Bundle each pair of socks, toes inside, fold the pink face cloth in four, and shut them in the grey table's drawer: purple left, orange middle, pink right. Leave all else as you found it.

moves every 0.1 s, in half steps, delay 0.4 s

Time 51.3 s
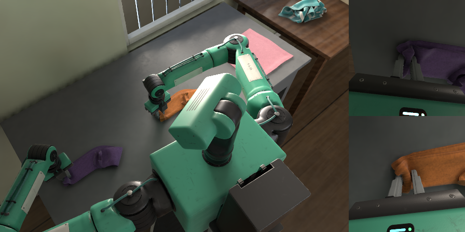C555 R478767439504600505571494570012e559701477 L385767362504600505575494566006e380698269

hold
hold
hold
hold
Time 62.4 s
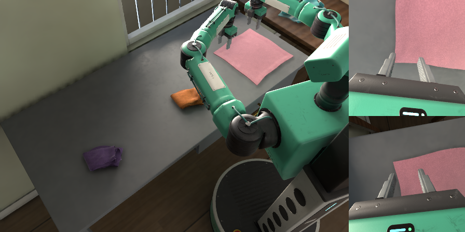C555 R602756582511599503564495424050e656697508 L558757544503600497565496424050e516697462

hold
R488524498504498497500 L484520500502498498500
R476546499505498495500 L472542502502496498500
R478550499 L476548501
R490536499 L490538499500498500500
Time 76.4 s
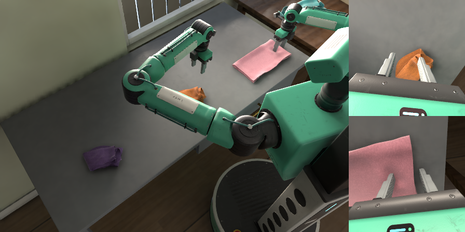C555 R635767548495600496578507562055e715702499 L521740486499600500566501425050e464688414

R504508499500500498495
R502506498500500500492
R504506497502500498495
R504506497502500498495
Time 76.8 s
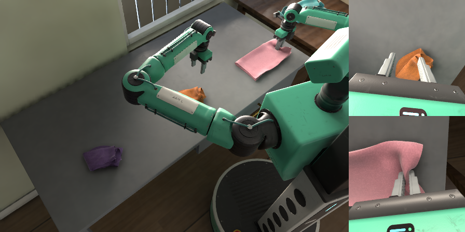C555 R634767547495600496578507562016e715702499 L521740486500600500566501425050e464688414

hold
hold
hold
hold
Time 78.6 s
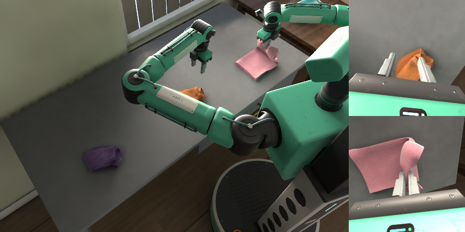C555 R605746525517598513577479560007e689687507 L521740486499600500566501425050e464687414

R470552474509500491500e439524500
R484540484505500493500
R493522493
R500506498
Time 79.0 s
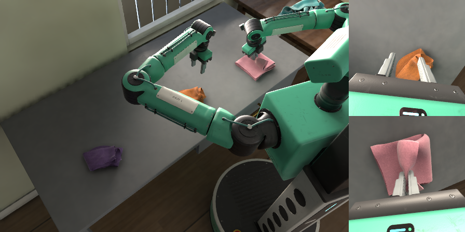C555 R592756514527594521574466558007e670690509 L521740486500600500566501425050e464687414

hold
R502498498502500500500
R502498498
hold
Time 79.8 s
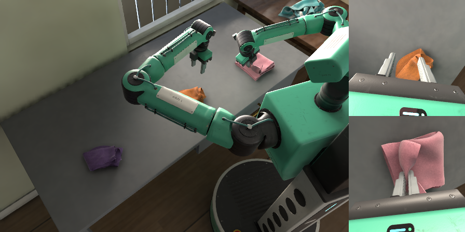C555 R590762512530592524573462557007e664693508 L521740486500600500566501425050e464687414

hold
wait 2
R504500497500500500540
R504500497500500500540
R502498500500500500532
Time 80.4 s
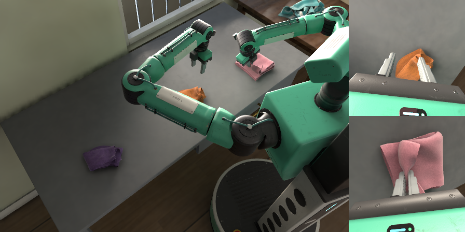C555 R590762513530592524573462557007e665693509 L521740486500600500566501425050e464687414

hold
hold
hold
hold
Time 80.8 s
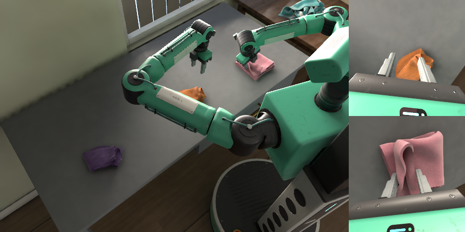C555 R590762512530592524573462557050e665693509 L521740486500600500566501425050e464687414

hold
R493498491493500509500
R484496484486500518500
R477494477481500523500
R468496470480500527500
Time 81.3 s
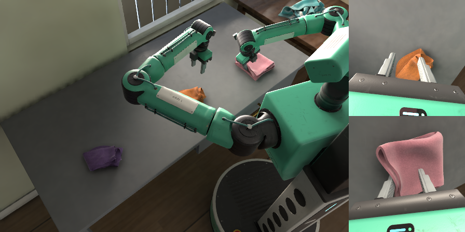C555 R590762513530592524573462557050e665693509 L521740486500600500566501425050e464687414

R454494462478500529500
R448488457478500529500e502520500
R457454464485500520500
R472420474493500511500
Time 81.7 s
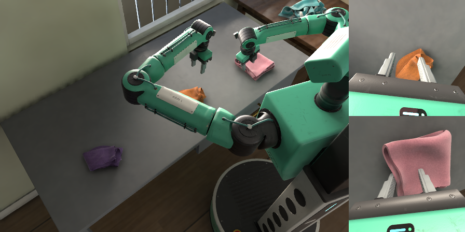C555 R586761509518598513577478560050e669696509 L521740486500600500566501425050e464687414

R483404482
R490414489
R495448495
R500482498
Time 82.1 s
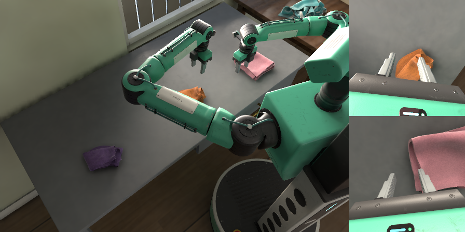C555 R577757502502600501579498562050e669698509 L521740486500600500566501425050e464688414

hold
hold
hold
B494501503
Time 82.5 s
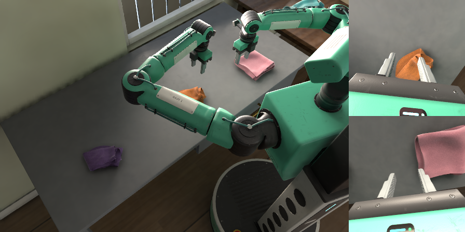C555 R574740499500600501579500562050e667690509 L521740486500600500566501425050e464687414

B483502507
B470504512
R503492492500498500500 B458505517
B449506522
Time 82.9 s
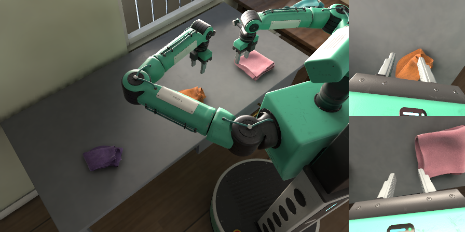C555 R574741499500600500578500562050e666690508 L521741486500600500566500425050e464687412

R502498498500500500500 B442507525
B437508527
B435508528
B435507528
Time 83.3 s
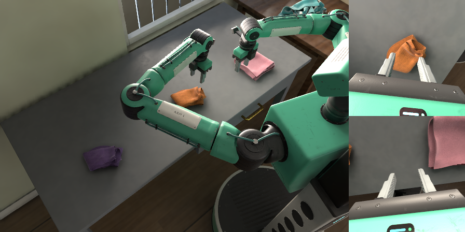C555 R571740480500600500575500566050e663690494 L519740464499600500570501429050e465687389

B438507526
B444507524
B452506521
B462505517
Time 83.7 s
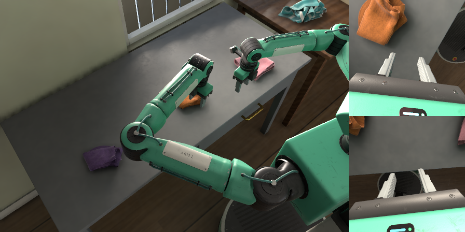C555 R569740449500600500569500572050e659690470 L518740429500600500576501434050e471687350

B474503512
B486502506
hold
hold
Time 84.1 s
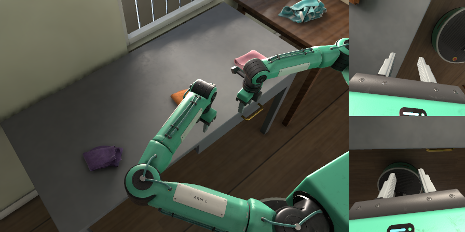C555 R568740425500600500565500576050e657690452 L519740402499600501580501439050e477688320

hold
hold
R506496501500500500516 L508498499502500502491
R514500528500502500500 L529506508508504503500
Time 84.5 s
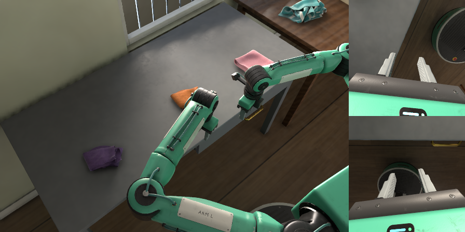C555 R568741422500600500564500577050e657691449 L519740398500600500580501440050e478688315

R524504557498504502500 L557514520515508504500
R536506582498506502500 L581518529521510507500
R542504595498506502500 L594520533525512509500
R542504597498506502500 L597522533528514510500e520510558
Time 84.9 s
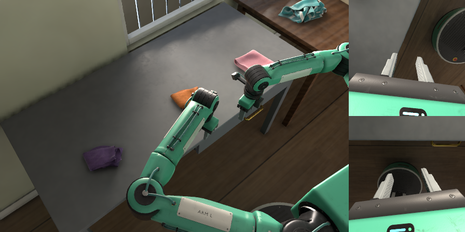C555 R569740424500600500564500576066e659691449 L522741398499600503580503439041e478688316

R542506597498506502500 L597522533530512510500e527506565
R542506599498506502500 L597522533528512510500
R542504599500506502500e539502503 L598522535528512510500
R540504599500506502500e533502502 L598522535528512510500
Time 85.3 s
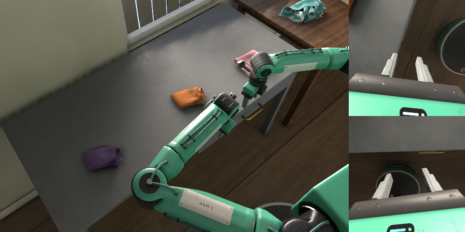C555 R577742443498600498568503574066e671693452 L540746405493598520573519435041e481690326

R540504597499506504500 L597522533528512510500
R540506597498506502500 L596524533526512513500
R540504597500506502500 L592528536526512515500
R540504597500508502500e504502501 L581540543526510513500
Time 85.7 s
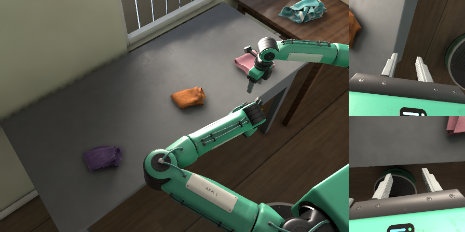C555 R586743465497600497571504571066e679694452 L560751413488591540565538434041e489692342

R540504597498508502500e496502501 L567552549524508511500
R538504598500506502500e490502499 L556562555522508511500
R538506596503506504500e486504500 L547568558520508511500
R538510596507506509500e492508499 L543568559520508511500e560546540
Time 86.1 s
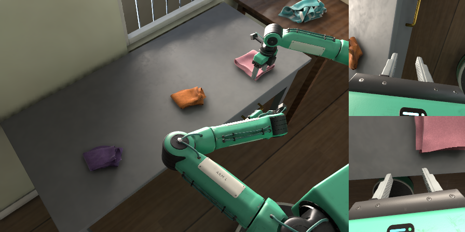C555 R594745486495600496574507567066e683695452 L580758421483580557555556438041e503699359

R539518593512506512500e500514500 L542568555520506511500e562546536
R533520580516506514500 L535558548518506512500
R525516563516506514500 L525546537513504508500
R513508533511504509500 L513524520507502505500
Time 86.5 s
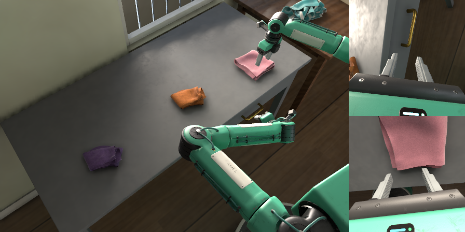C555 R601747505492600496576509564066e682695452 L590771432481571568548567444041e513706368

R503500508
hold
hold
R500498498 L498500498
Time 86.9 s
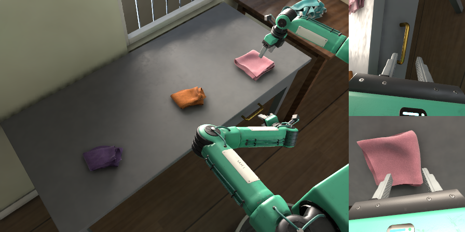C555 R608751521482598505578511562066e685698452 L597782442478561576540577450041e525715374

hold
L498500498
L496498499
hold
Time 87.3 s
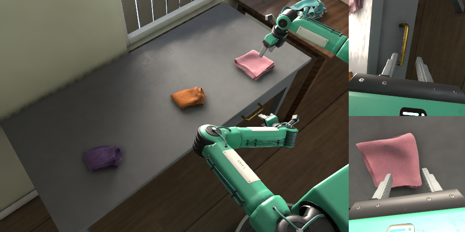C555 R608751521482598507578510561066e686699452 L597782442478561576540577450041e526716375

hold
hold
R497520505505500503500 L487512520
R496542513507502505500 L476528542
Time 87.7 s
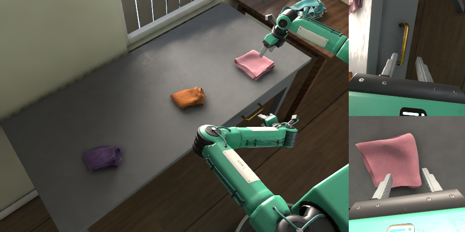C555 R608751521482598507578510561066e686699452 L596783442478561576540577450041e526716374

R496552515507502505500 L471536551500500498500e502512498
R495548511507502505500 L476532548e506510501
R499538504 L483524537
R500528500 L489518526
R498516498502500502500 L492514517
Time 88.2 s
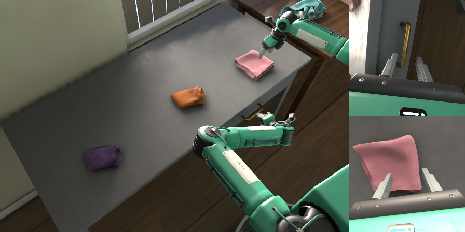C555 R608757523480597510578510561066e686703452 L593787448478561576540577450041e526718374

R499512496 L496510513
hold
hold
R500504498
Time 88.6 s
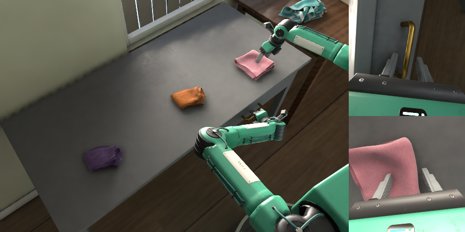C555 R607765525478597512579511561066e686707452 L590792456479561576540577450041e528720374

hold
hold
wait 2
L500498500
hold
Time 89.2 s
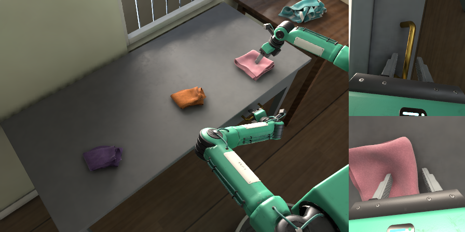C555 R607766525476596512578511561066e686707452 L589793457479561576541577450041e528721374

hold
R499504496502500498460 L500498500500500500466
R499504496502500498460
R502504498502500498460 L500498498
R504506499500500498490
R504506499500500498490
R500506498500500498490
R502506498502500498490
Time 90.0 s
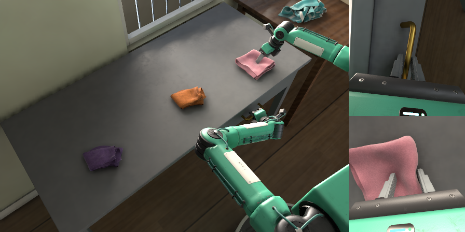C555 R607765524476596513578511561037e686707452 L589793458478561576541576450012e528721374

R502508498502500498490
R502508498502500498491
R502508498500500498492
R502508498500500498492
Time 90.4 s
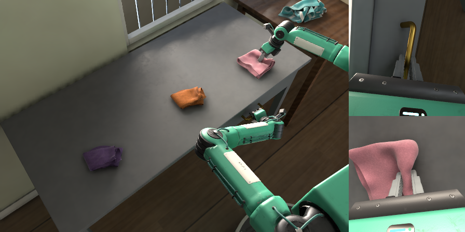C555 R607765525476596512578511561019e686707452 L589793457478561576541576450012e528721374

R502508498500500498493 L498498498
hold
hold
hold
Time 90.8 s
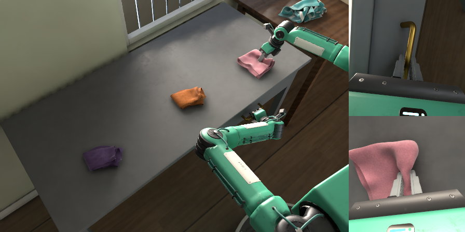C555 R607765525476596513578511561015e686707452 L589793457478561576541576450012e528721374

R501508496
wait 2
R502504498 L499498496
R499484496501500496500 L510498484498502498500
R497460494501500494500 L520498469495502497500
R497434492501502492500 L532498455491502493500
R495416491503502492500 L535498449491500493500
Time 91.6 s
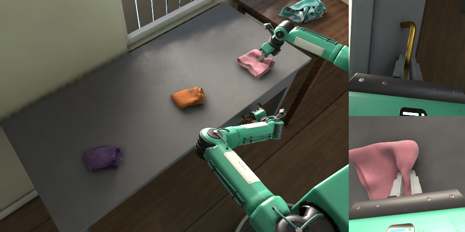C555 R607765525477596513578511561015e686707452 L589793457478561576541576450012e528721374

R494408489503500492500 L539498446489500493500
R496412486501500492500 L537498446489500493500
R502420473501500492500 L537498446489502493500
R510432456499500492500 L537498446489502493500
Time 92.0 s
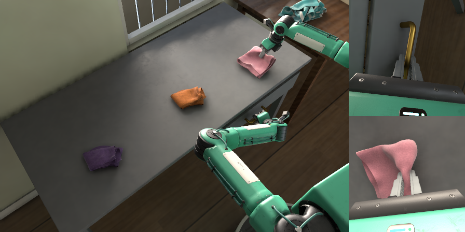C555 R606754524482597514579506561014e685701452 L595793451481565574544573447012e528722374

R521456436497500492500 L537498444489500493500
R530480425495500493500 L537498444489500493500
R533496419493500493500 L537498444489500493500
R533502417491498493500 L537498444489500493500
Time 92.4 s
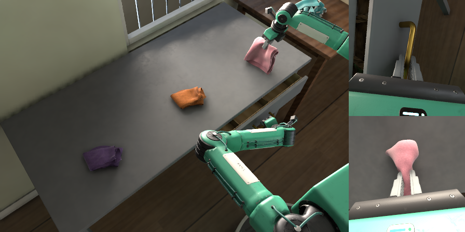C555 R607737519487598515579501561014e686693452 L603794441485571569547566442012e529725374

R533506417491498495500 L535498445489500493500
R535508416493498495500 L535500447489498493500
R535508416493500495500 L535500447489498493500
R533506417491500495500 L537500444489498493500
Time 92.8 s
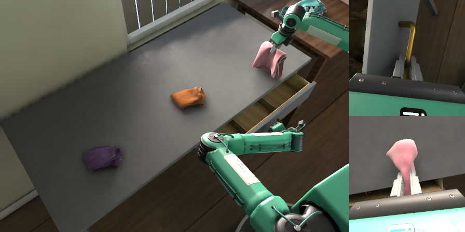C555 R614735503492599511579499561014e698694451 L612794431489576564551560438012e531728373

R533506419491498495500 L539500444489500493500
R533506419491498495500 L537500446489500493500
R530506425493500495500 L534500451489500493500
R525506436493500495500 L530500455491498493500
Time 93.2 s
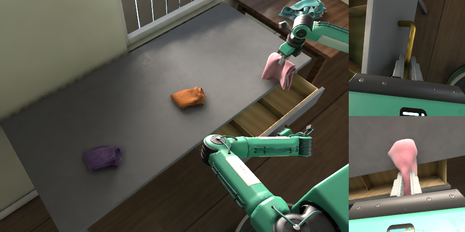C555 R621737486496600507579499562014e709696449 L620794421493580559554553435012e535732373

R519504449 L521500465493500495500
R515502464495498497500 L516500473493500495500
R507500479 L508500483
hold
